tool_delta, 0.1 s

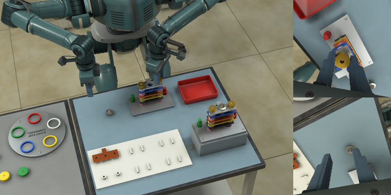R -248 1294 1226, 0 100 -1, -7 1 100, 36. L 3 1318 1300, 0 100 1, -46 0 -89, 24. Base. Camera 1454, -2 74 67, 100 3 0

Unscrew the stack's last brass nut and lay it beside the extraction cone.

R464509494500500500500 L508499472500500506496 B500500500
